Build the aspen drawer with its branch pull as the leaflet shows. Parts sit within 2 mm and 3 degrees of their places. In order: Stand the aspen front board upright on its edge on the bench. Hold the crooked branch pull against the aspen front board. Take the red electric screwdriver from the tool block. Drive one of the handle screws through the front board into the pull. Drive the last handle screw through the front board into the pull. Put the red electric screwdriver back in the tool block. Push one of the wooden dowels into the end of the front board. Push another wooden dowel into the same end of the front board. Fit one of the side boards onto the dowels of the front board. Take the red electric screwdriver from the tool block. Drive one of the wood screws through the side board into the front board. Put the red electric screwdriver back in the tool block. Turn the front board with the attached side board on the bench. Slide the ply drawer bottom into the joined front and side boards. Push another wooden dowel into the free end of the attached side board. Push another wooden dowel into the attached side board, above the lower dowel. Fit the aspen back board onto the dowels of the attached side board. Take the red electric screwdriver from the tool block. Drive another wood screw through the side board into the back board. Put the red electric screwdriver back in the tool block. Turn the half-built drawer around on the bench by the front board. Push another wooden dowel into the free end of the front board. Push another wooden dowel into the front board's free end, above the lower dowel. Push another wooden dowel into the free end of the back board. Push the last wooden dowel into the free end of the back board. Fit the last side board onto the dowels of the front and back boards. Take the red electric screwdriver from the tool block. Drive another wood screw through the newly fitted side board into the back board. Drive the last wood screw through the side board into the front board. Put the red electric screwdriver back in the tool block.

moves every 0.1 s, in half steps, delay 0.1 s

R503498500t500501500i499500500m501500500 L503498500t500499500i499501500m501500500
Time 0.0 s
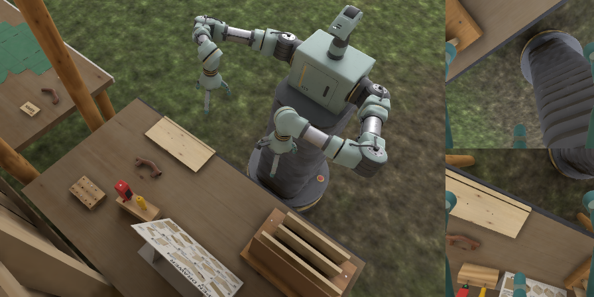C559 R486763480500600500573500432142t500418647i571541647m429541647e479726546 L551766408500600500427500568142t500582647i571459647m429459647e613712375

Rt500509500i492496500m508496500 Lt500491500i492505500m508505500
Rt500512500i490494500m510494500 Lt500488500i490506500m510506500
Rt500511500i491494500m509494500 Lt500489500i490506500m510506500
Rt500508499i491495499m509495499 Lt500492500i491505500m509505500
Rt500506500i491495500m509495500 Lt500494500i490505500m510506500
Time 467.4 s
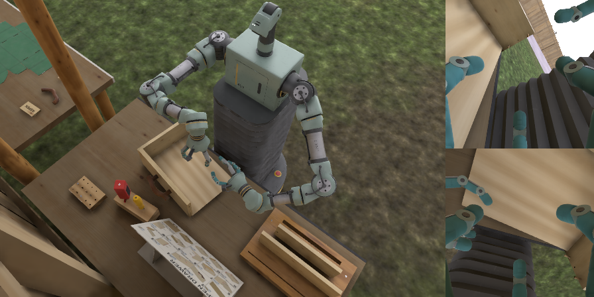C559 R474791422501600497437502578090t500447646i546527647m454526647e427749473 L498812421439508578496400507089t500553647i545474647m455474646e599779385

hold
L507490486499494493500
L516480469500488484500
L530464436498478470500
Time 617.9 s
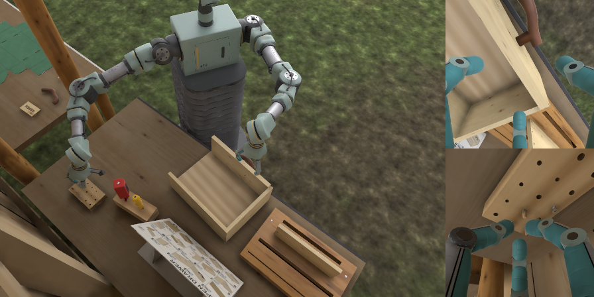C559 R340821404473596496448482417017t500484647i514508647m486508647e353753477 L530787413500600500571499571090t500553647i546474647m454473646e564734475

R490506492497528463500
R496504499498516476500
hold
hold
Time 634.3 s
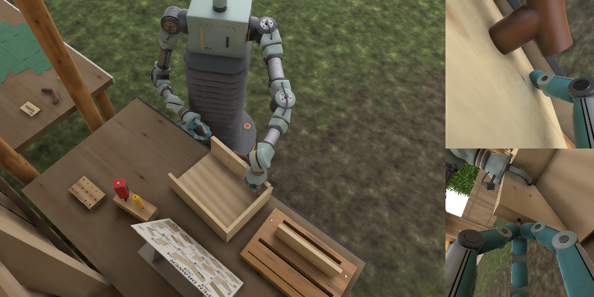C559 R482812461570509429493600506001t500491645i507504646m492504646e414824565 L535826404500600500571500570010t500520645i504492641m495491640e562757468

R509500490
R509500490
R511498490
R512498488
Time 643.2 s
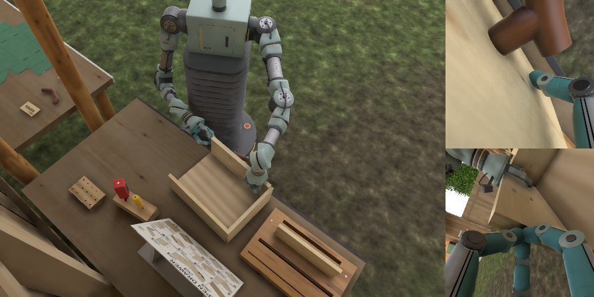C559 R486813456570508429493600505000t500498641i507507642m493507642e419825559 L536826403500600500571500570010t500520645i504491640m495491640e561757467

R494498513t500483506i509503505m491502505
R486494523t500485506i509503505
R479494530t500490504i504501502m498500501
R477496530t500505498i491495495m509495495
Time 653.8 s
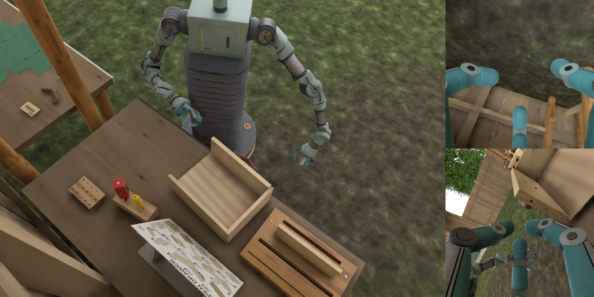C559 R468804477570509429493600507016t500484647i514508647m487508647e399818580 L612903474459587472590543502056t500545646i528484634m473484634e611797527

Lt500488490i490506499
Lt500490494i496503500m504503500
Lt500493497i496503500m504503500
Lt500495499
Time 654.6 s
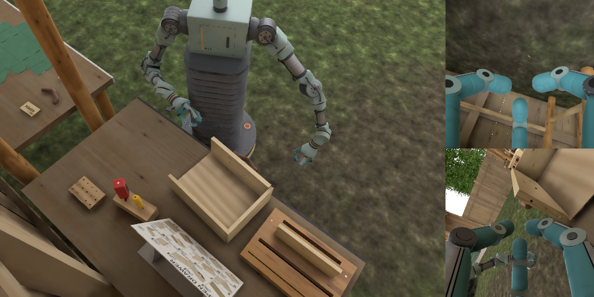C559 R468804477570509429493600507016t500484647i514508647m487508647e399818580 L612903474459587472590543502024t500523633i516491633m484491633e611797527

Lt500496500i499500500m501500500
Lt500494497i492504495m508504495
Lt500501502i505497503m495497503
hold
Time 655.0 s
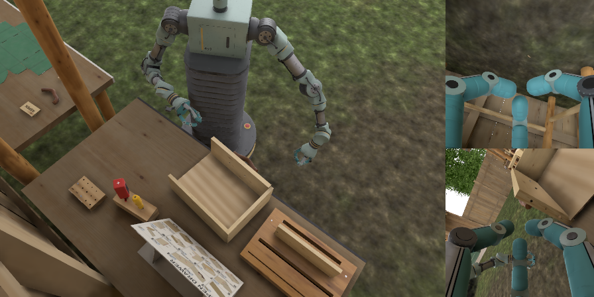C559 R468804477570509429493600507016t500484647i514508647m487508647e399818580 L612903474459587472590543502013t500517631i511493630m489494630e611797527

Lt500502502
hold
Li501499501
hold
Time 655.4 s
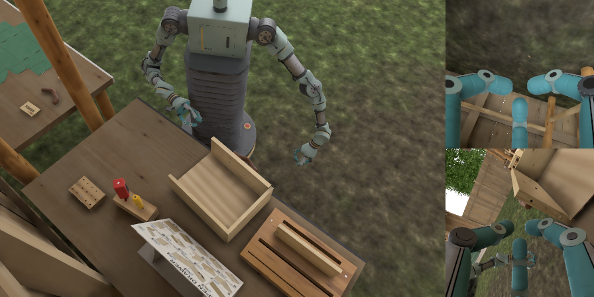C559 R468804477570509429493600507016t500484647i514508647m487508647e399818580 L612903474459587472590543502020t500518632i515491632m485491632e611797527

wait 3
L498496500
hold
hold
L498496500
L498496498498500500500
L494496491496500499500
L489496482490500500500
L485498472484500499500
L481498461477498498500
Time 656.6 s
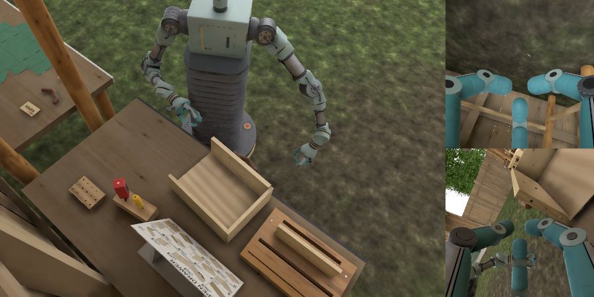C559 R468804477570509429493600507016t500484647i514508647m487508647e399818580 L611903473459586471590543501020t500518632i515491632m485491632e611797527

L480498451473496496500
L480496442469494495500
L479494437464492492500
L485492434462490490500
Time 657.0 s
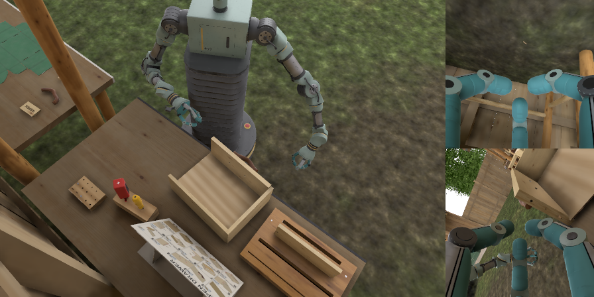C559 R468804477570509429493600507016t500484647i514508647m487508647e399818580 L609903466460583460591542497020t500518632i515491632m485491632e608799527

L490490431461486486500
L499490433461482482500
L512492439462478478500
L524494449463472476500
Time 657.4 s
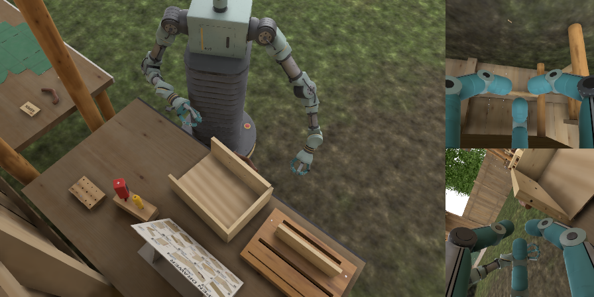C559 R468804477570509429493600507016t500484647i514508647m487508647e399818580 L607902455468575442593536495020t500518632i515491632m485491632e605804529

L538498463469468473500
L552502481475462470500
L563510502483458468500
L573518524490454467500
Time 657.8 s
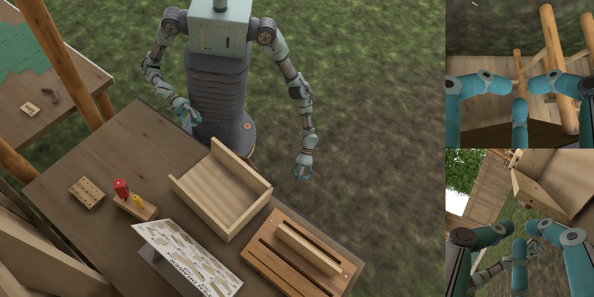C559 R468804477570509429493600507016t500484647i514508647m487508647e399818580 L612902447487567427597523504020t500518632i515491632m485491632e599809532

L579528550499452470500
L579538574509450472500
L575548599518448475500
L569554618525448480500
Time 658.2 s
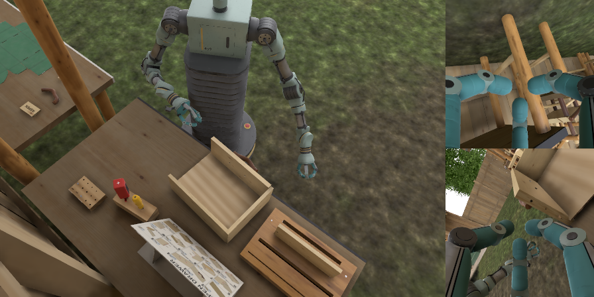C559 R468804477570509429493600507016t500484647i514508647m487508647e399818580 L624905452515565425596508526020t500518632i515491632m485491632e592815537

L555562637532448485500e448532541
L539566650537450494500e446530540
L519574663541452501500e442530538
L499576673544456509500e442528538
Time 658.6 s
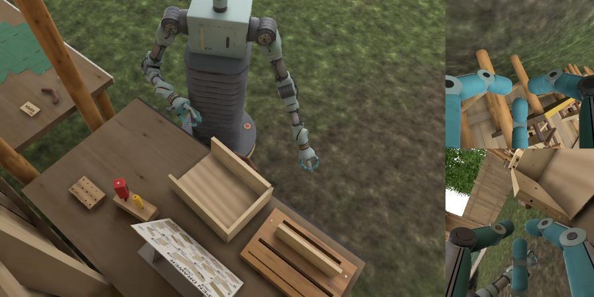C559 R468804477570509429493600507016t500484647i514508647m487508647e399818580 L634914471539571442586494551020t500518632i515491632m485491632e585820544

L482578680545460515500e442526538
L465574680544464519500e441522536
L449570679540468524500e443520536
L436564673539472528500e447516535
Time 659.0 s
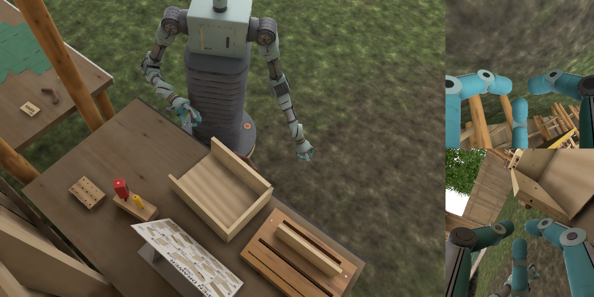C559 R468804477570509429493600507016t500484647i514508647m487508647e399818580 L634927497544584469574485566020t500518632i515491632m485491632e577824550

L428556664536476531500e451514533
L422548651532480531500e454512530
L420542639527482530500e458510527
L422534625523484529500e462508525
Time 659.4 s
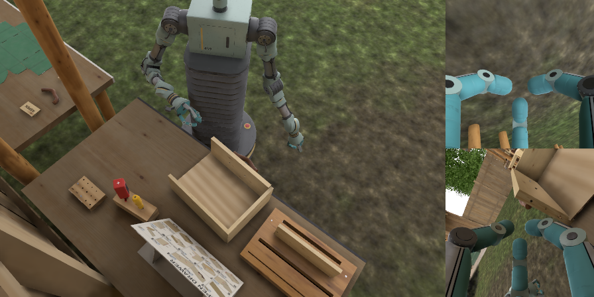C559 R468804477570509429493600507016t500484647i514508647m487508647e399818580 L624936523534594491567483572020t500518632i515491632m485491632e569826555

L427528608519486527500e467506522
L434520590516488524500e473504519
L443516572512492520500e476504516
L455510556509494517500e482502511
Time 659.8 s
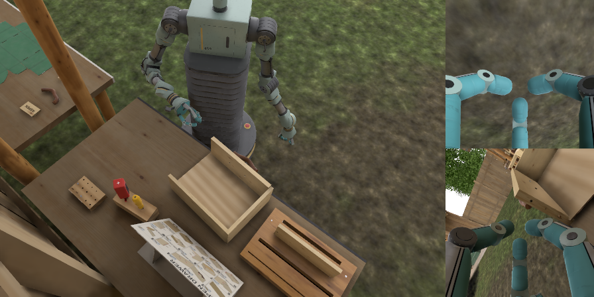C559 R468804477570509429494600507016t500484647i514508647m487508647e399818580 L612941541520598504564484575020t500518632i515491632m485491632e564827559

L466506540506496511500
L480502526
hold
hold
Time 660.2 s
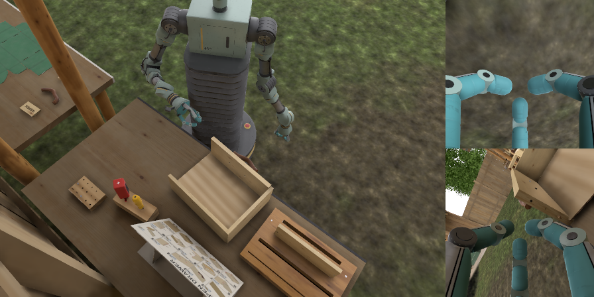C559 R468804477570509429493600507016t500484647i514508647m487508647e399818580 L606943548513599508563485576020t500518632i515491632m485491632e561828561

hold
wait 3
L502500500
hold
hold
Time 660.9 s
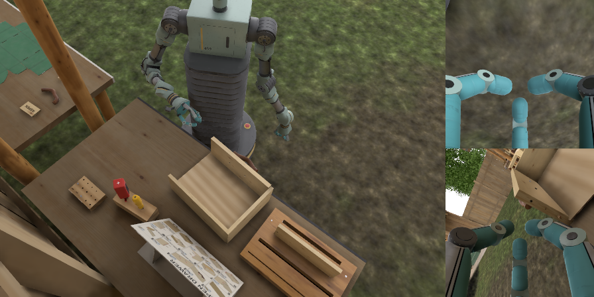C559 R468804477570509429494600507016t500484647i514508647m487508647e399818580 L605943549513599509563485577020t500518632i515491632m485491632e561828561

hold
hold
E507500
E527501
E558502
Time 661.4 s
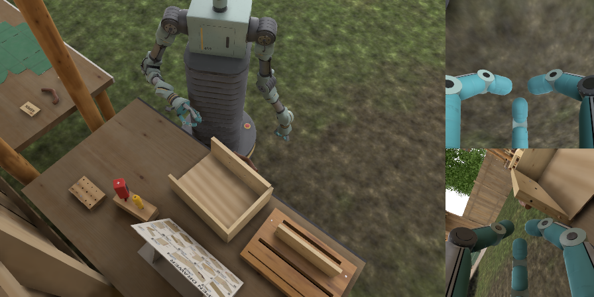C559 R468804477570509429494600507016t500484647i514508647m487508647e399818580 L605943549513599509563485577020t500518632i515491632m485491632e561827561

E593503
E624504
E646505
E656506
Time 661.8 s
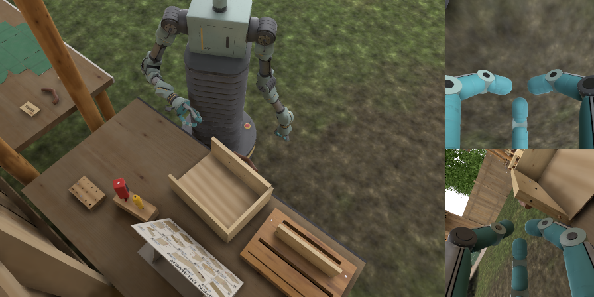C559 R468804477570509429494600507016t500484647i514508647m487508647e399818580 L605943549513599509563485577020t500518632i515491632m485491632e561827561

E655506
E641505
E616504
E581503
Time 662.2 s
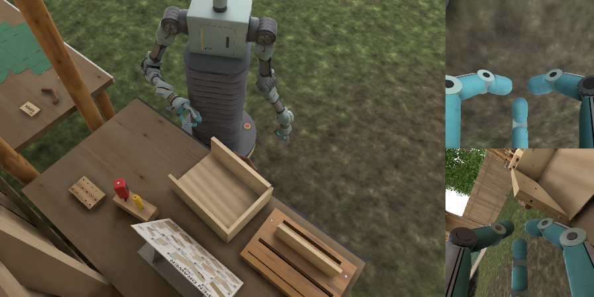C559 R468804477570509429493600507016t500484647i514508647m487508647e399818580 L605943549513599509563485577020t500518632i515491632m485491632e561827561

hold
hold
hold
hold
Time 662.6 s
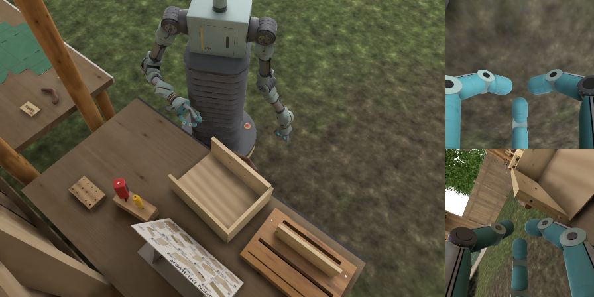C559 R468804477570509429493600507016t500484647i514508647m487508647e399818580 L605943549513599509563485577020t500518632i515491632m485491632e561827561

hold
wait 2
B500501498
B500505492
B499510483
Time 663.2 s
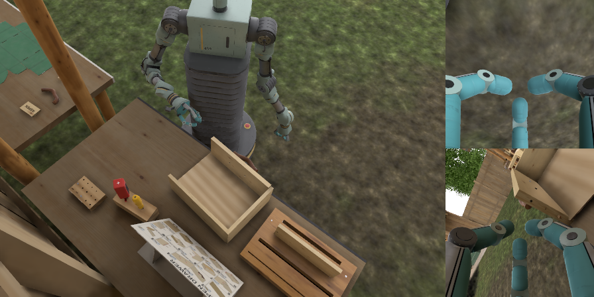C559 R468804477570509429494600507016t500484647i514508647m487508647e399818580 L605943549513599509563485577020t500518632i515491632m485491632e562827561

B499517473
B498523463
B498529453
B498534444
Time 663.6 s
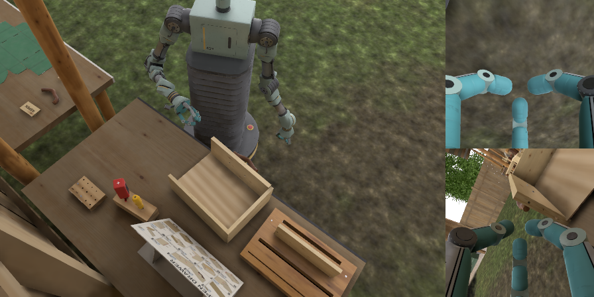C559 R467804478565509424494600507016t500484647i514508647m487508647e406818586 L609943541514599508568485572020t500518632i515491632m485491632e566827556

B499538437
B499542430
B499546424
B498549419
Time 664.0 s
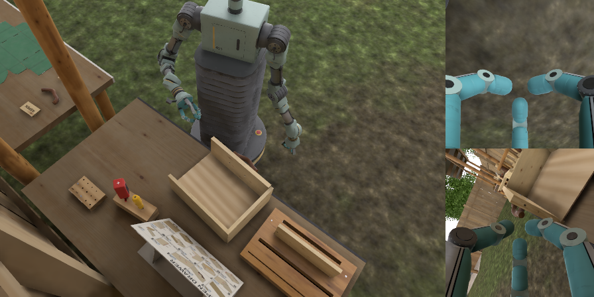C559 R466804482551509414495600508016t500484647i514508647m487508647e424818598 L616943520514599505579485560020t500518632i515491632m485491632e577827542

B499552415
B499553413
B499554411
B499554411
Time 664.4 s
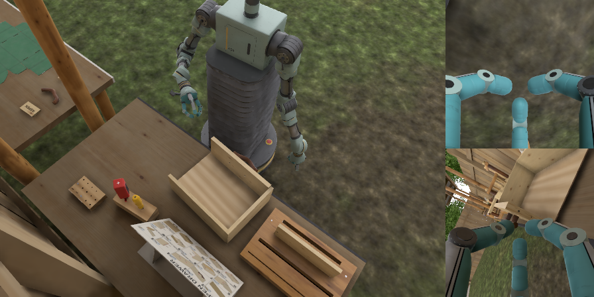C559 R466804488530509405497600509016t500484647i514508647m487508647e451818611 L621943490515599502591485540020t500518632i515491632m485491632e587827521

B499553412
B499552415
B499549419
B499547423
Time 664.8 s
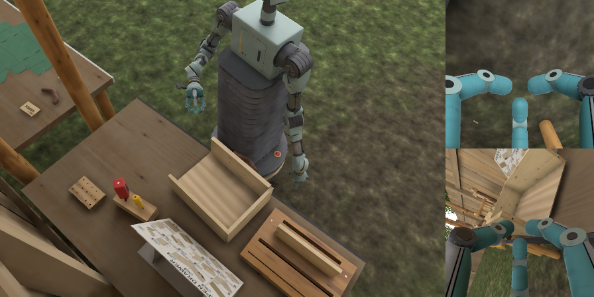C559 R467804494506509401499600509016t500484647i514508647m487508647e482818617 L618943459515599498598485517020t500518632i515491632m485491632e592827496

B499543429
B498540435
B498535443
B498529451
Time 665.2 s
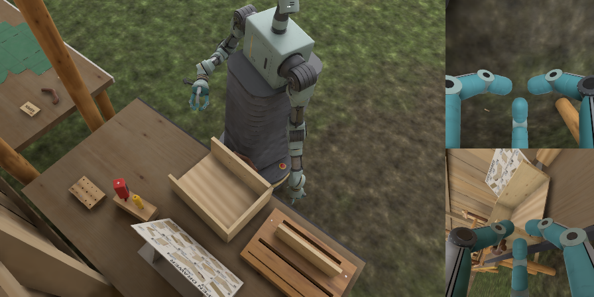C559 R469804498486509401501600509016t500484647i514508647m487508647e509818616 L609943433514599495599485497020t500518632i515491632m485491632e592827476

B499524461
L500496502500500500500 B499518470
B499512480
B499505490
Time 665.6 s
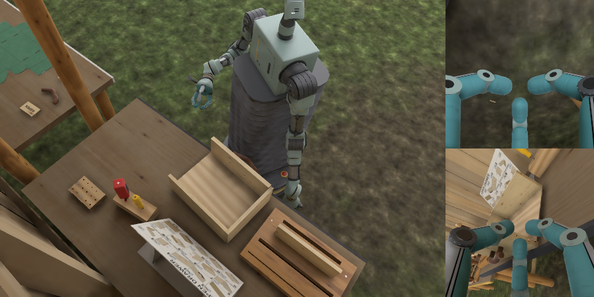C559 R470804501474509404502600509016t500484647i514508647m487508647e524818613 L602943420514599494598485485020t500518632i515491632m485491632e590828464

B498502494
B494503490
B488505479
B482508468
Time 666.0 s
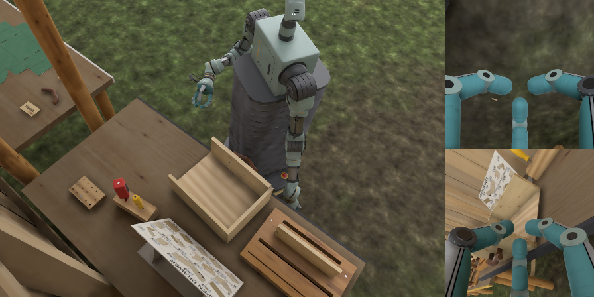C559 R471804503472509405503600509016t500484647i514508647m487508647e528818613 L600943418514599493597485482020t500518632i515491632m485491632e590827462

B476511458
B471514449
B467516441
B463517434
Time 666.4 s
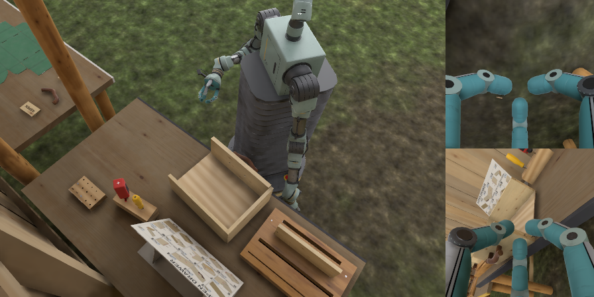C559 R479804513462509408504600508016t500484647i514508647m487508647e547818616 L598943414513599492595485472020t500518632i515491632m485491632e593827459

B460519427
B457521421
B454523417
B452524414
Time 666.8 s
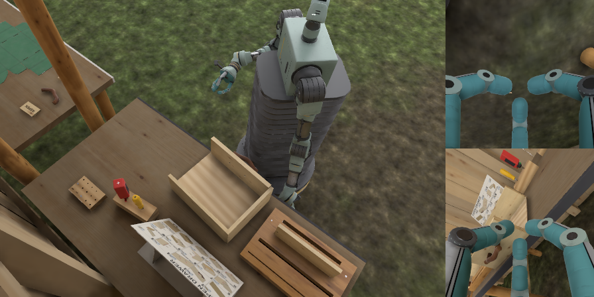C559 R495804529444509417505600508016t500484647i514508647m487508647e582818617 L593943409511599489588485454020t500518632i515491632m485491632e596827454

B451525412
B451525411
B452525412
B453524414
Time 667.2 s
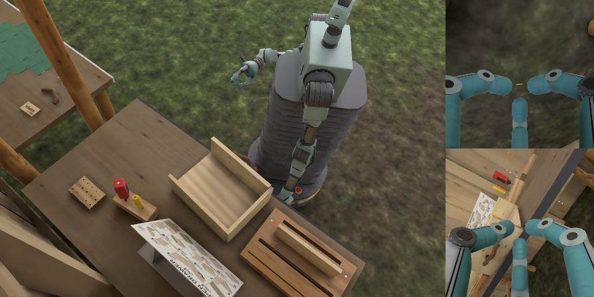C559 R519804543426509433507600506016t500484647i514508647m487508647e625818607 L586943403508599487574485434020t500518632i515491632m485491632e599827446

B454523417
B456521421
B459520427
B463518433
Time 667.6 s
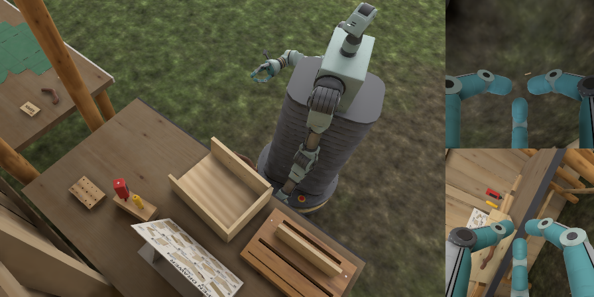C559 R545804551413509452508600504016t500484647i514508647m487508647e663818589 L577943399505599486557485419020t500518632i515491632m485491632e600827438

B467516440
B472514448
B476511457
B481508467
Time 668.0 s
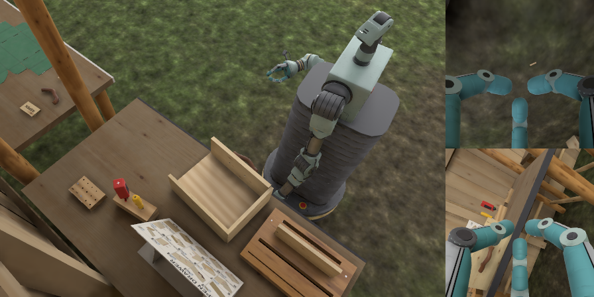C559 R565804553406509468509600503016t500484647i514508647m487508647e687818570 L570943398502599485542485410020t500518632i515491632m485491632e600827432

B487505477
B493503488
hold
hold
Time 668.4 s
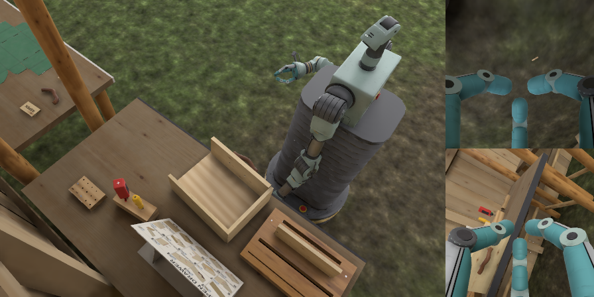C559 R573804552404509475509600503016t500484647i514508647m487508647e696818561 L567943398501599485535486408020t500518632i515491632m485491632e599827430

hold
hold
hold
hold
